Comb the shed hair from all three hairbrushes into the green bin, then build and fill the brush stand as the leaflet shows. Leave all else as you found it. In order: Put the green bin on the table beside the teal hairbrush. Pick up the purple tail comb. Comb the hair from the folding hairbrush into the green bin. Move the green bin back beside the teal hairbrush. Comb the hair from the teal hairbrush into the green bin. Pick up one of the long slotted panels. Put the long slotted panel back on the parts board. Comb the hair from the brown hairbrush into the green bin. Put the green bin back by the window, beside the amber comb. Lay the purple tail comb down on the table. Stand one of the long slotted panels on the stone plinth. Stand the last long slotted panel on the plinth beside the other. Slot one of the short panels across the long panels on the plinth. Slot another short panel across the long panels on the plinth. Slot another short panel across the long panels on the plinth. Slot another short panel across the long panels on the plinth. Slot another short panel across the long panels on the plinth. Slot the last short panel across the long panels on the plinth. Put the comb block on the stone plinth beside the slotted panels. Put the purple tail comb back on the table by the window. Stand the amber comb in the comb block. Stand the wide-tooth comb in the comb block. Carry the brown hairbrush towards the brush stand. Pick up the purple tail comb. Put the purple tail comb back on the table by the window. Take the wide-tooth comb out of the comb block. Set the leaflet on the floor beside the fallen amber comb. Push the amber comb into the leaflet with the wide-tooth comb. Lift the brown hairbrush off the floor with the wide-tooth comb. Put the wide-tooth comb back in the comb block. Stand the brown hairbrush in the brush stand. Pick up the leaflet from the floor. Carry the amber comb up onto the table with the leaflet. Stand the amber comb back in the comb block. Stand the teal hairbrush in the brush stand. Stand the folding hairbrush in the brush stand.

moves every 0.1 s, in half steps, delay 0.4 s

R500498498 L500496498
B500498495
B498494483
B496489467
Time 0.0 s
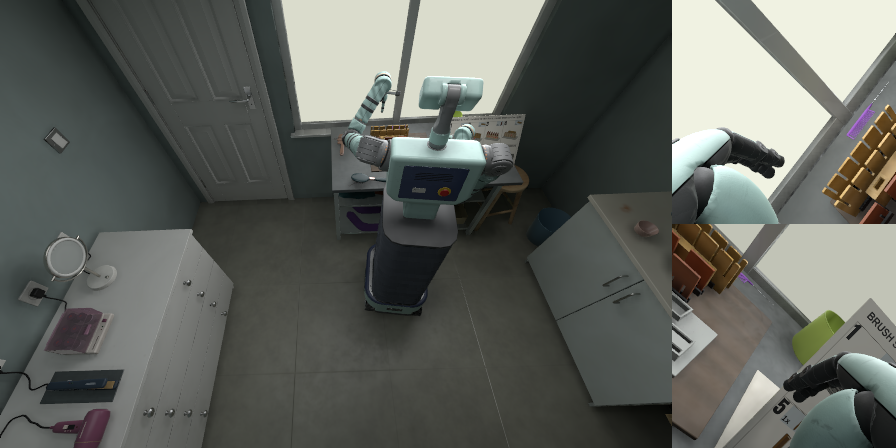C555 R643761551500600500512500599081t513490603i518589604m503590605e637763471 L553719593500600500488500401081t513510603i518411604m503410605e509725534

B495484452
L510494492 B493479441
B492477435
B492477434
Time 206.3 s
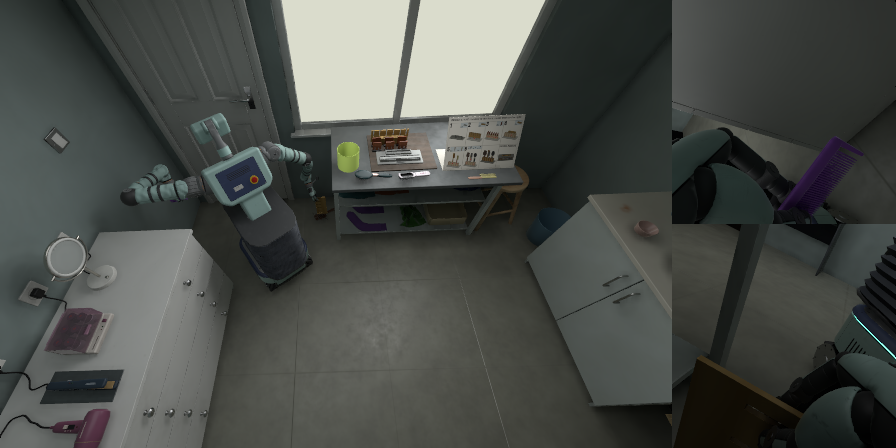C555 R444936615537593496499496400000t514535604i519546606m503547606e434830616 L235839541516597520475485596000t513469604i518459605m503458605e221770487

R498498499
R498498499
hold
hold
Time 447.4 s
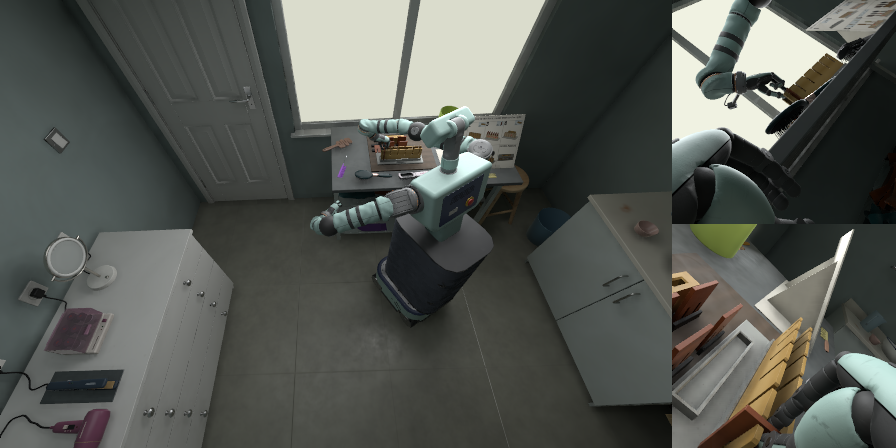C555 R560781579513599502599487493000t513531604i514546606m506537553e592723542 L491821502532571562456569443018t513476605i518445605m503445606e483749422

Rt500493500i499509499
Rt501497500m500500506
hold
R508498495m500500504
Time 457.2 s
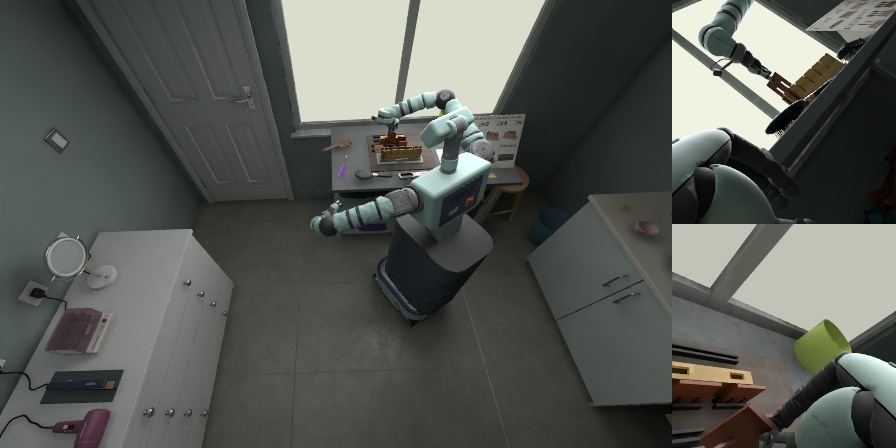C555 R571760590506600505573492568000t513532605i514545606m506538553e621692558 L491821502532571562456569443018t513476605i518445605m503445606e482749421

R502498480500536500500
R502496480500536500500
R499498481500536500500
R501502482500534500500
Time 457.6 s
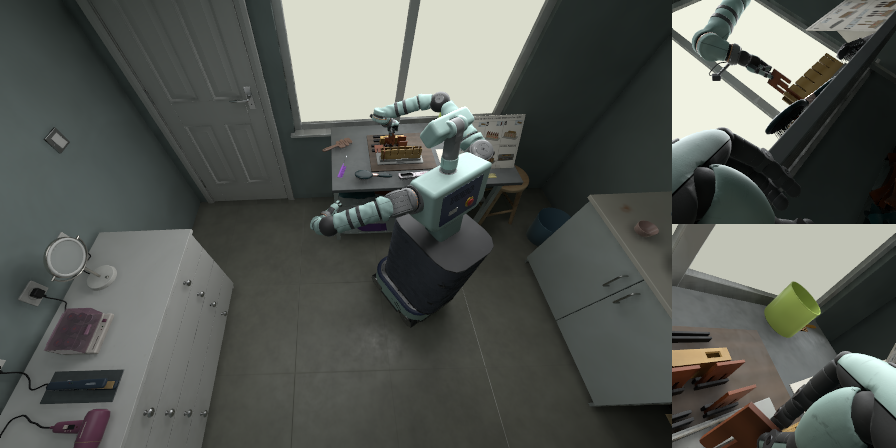C555 R570760586507600504589492545000t513532605i514545606m506538553e615694556 L491821502532571562456569443018t513476605i518445605m503445606e482749421

R502504485500526500500
R502504489499520502500
R504504493500512500500
R505504496500506500500
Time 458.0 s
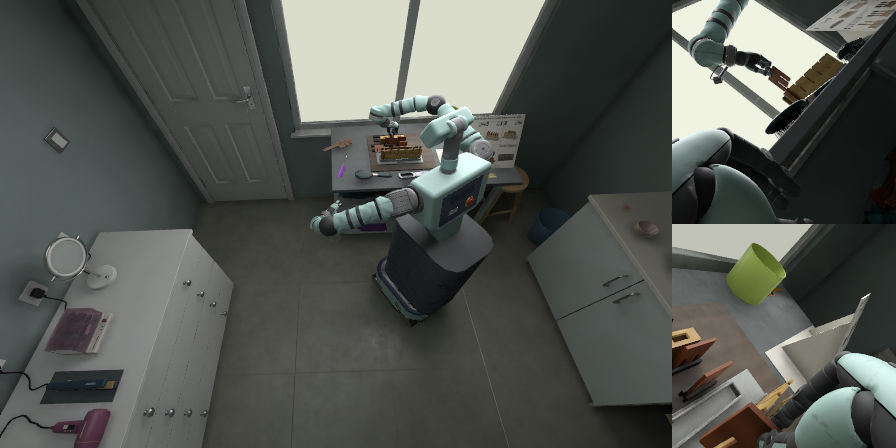C555 R570760582508600502598492519000t513532605i514545606m506538553e610696554 L491821502532571562456569443018t513476605i518445605m503445606e482749421

hold
hold
hold
hold
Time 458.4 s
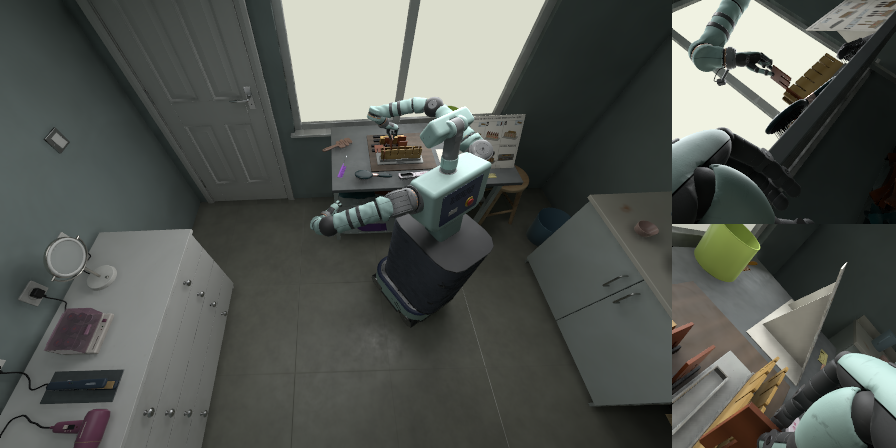C555 R569761579508600500600492503000t513532605i514545606m506538553e608698553 L491821502532571562456569443018t513476605i518445605m503445606e482749421

hold
R505498499
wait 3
R504498498
R504500498500502500500
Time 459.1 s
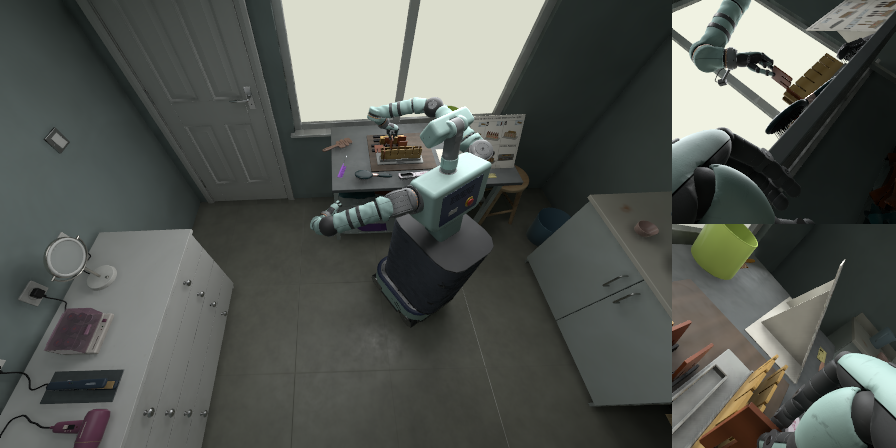C555 R570762579508600500600492502000t513532605i514545606m506538553e609698554 L491821502532571562456569443018t513476605i518445605m503445606e482749421

R504502498499504497500
R505502499499504497500
R505504499501504498500
R504506498
R504510498
R504514498e499524506
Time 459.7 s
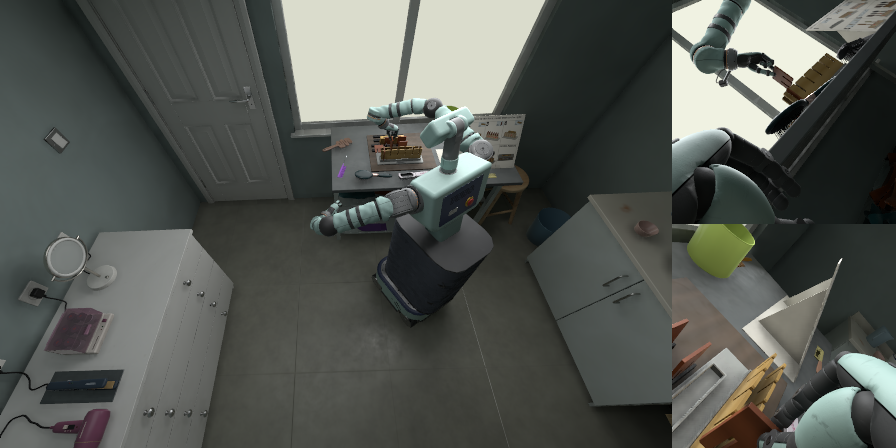C555 R570762579509600500600491501000t513532605i514545606m506538553e608699553 L491821502532571562456569443018t513476605i518445605m503445606e482749421

R503520499e497528505
R504524500
R504522498
R504514498
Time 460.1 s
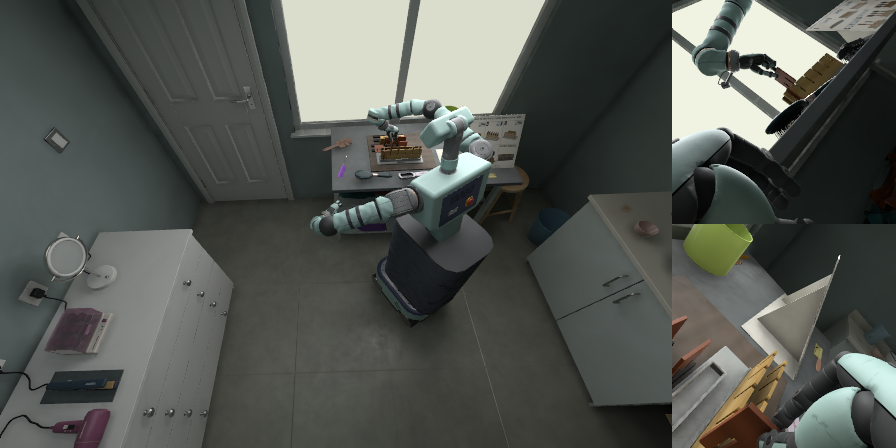C555 R570765579510600500599490499000t513532605i514545606m506538553e607701554 L491821502532571562456569443018t513476605i518445605m503445606e482749421

hold
hold
hold
R503498499
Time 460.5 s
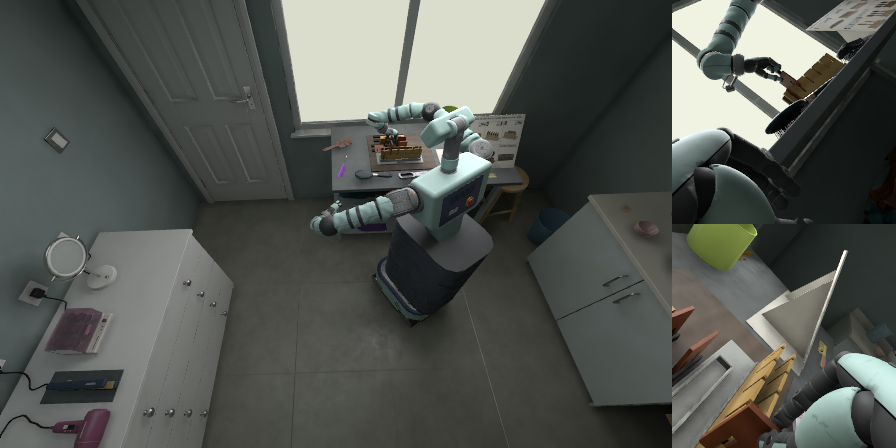C555 R570770579510599500599490499000t513532605i514545606m506538553e608705555 L491821502532571562456569443018t513476605i518445605m503445606e483749421

R503502499
R503504499498500499500
R503506499
R504508498501500498500
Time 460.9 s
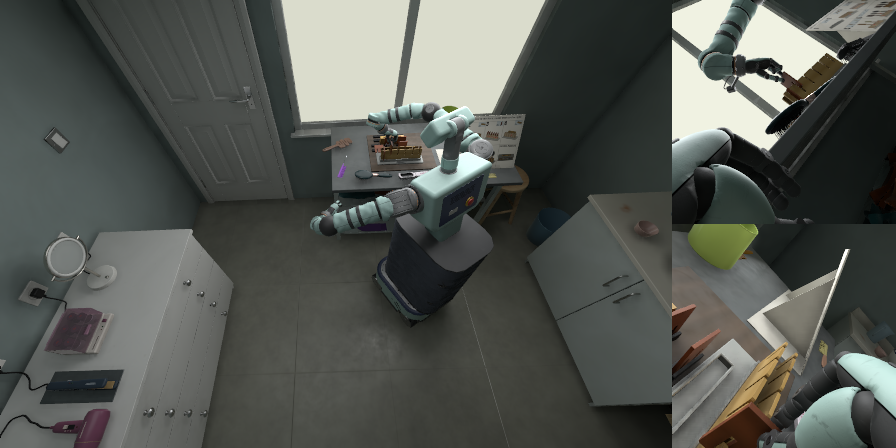C555 R570770579510600500600490499000t513532605i514545606m506538553e608706555 L491821502532571562456569443018t513476605i518445605m503445606e483749421

R504512498
R505518499
R505522499
R503526499
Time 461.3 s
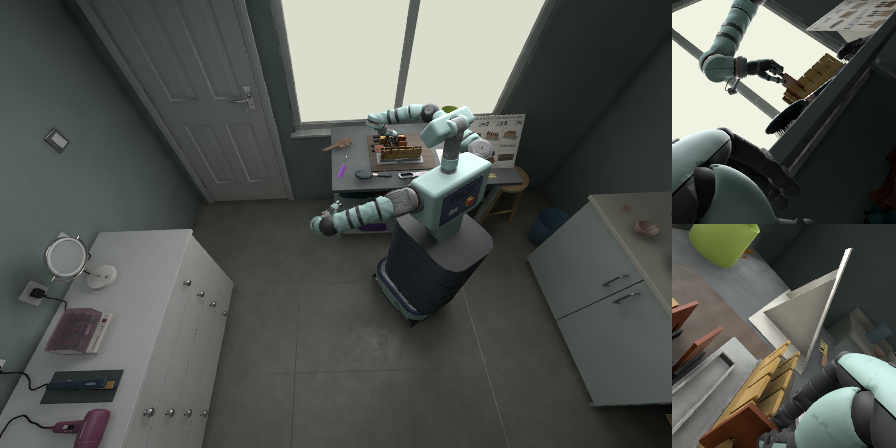C555 R570772579511599499599489499000t513532605i514545606m506538553e607707555 L491821502532571562456569443018t513476605i518445605m503445606e483749421

R503526499
R504522498
R504514498
hold
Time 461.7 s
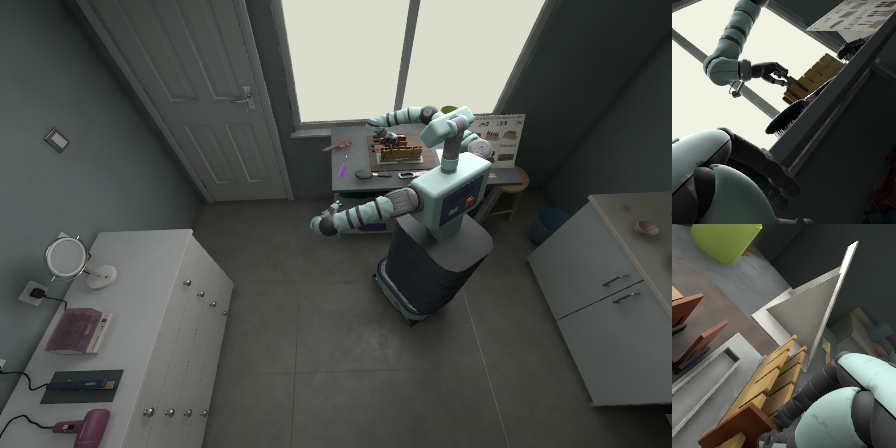C555 R570777579511599500599489499000t513532605i514545606m506538553e606710555 L491821502532571562456569443018t513476605i518445605m503445606e483749421

hold
Rt501506498i501493497
Rt500502499i500498499
Rt500499500i500501500
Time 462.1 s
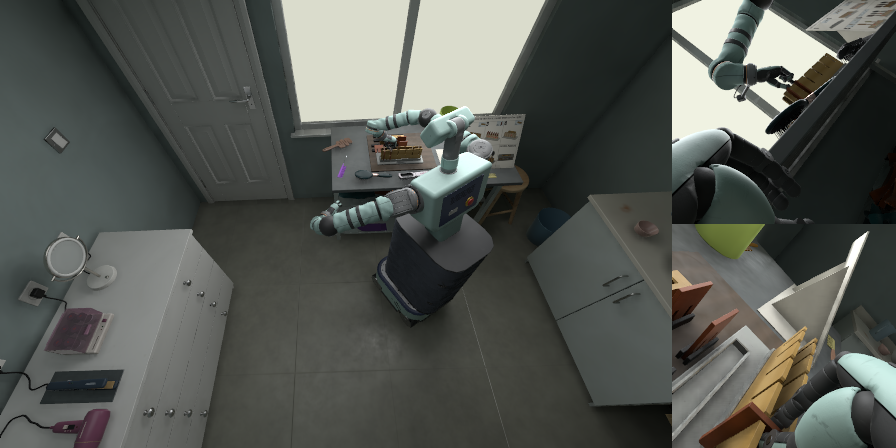C555 R570782579511599500599489499000t513532604i514545606m506538553e606714555 L491821502532571562456569443018t513476605i518445605m503445606e483749421

Rt500499500i500501500
Rt500498500i500502500
Rt500498500i500502500
Rt500494500i499507500m500500501
Rt500491500i499510500m500500502
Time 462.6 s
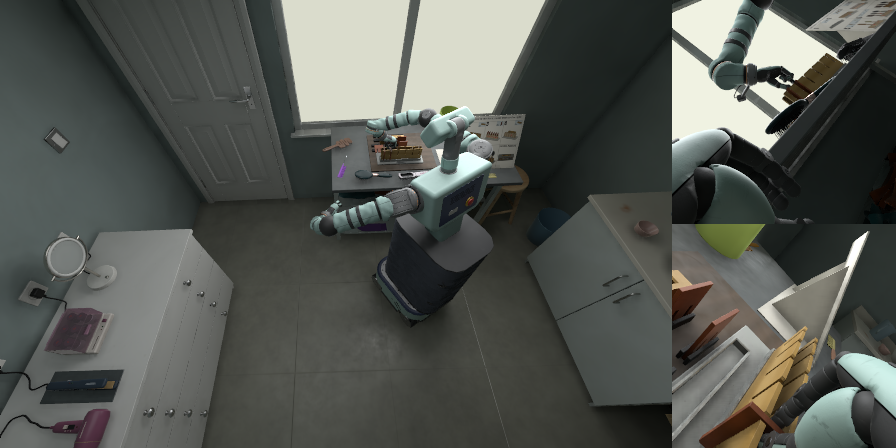C555 R570782579511599500599489499000t513531604i513546606m506538553e606714555 L491821502532571562456569443018t513476605i518445605m503445606e483749421

Rt500493500m500499506
Rm500499503
Rt500499500i500501500m499499505
Rm499500505
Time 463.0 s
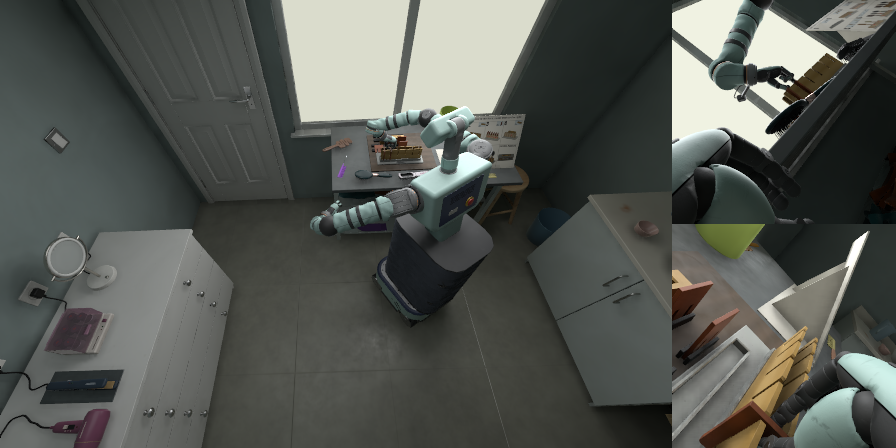C555 R570782579511599500599489499004t512527605i513551606m506538553e606714555 L491821502532571562456569443018t513476605i518445605m503445606e483749421

hold
R503490499m500500502
R504480500m500500501
R503468502500496500500
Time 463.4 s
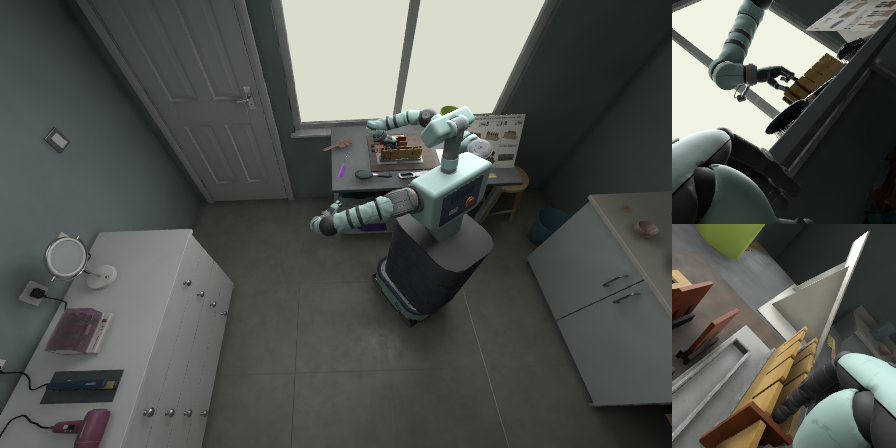C555 R570782579511599500599489499012t512522605i513557606m505536559e606714555 L491821502532571562456569443018t513476605i518445605m503445606e483749421

R504460505499490502500
R505462515499480502500
R506470522500468500500
R507482532500458500500
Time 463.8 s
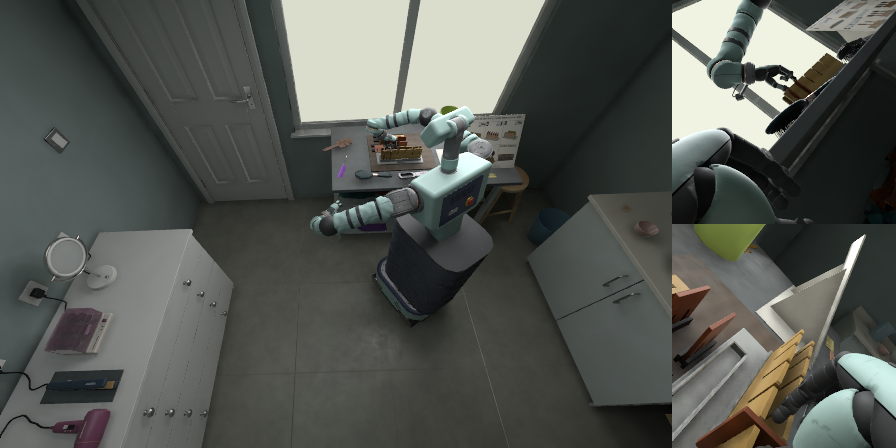C555 R570779579511599500599489500012t512522605i513557606m505536562e606712555 L491821502532571562456569443018t513476605i518445605m503445606e483749421

R507494536499450502500
R507500539499446502500
R507500539499446502500
R505500538499446502500e531496518
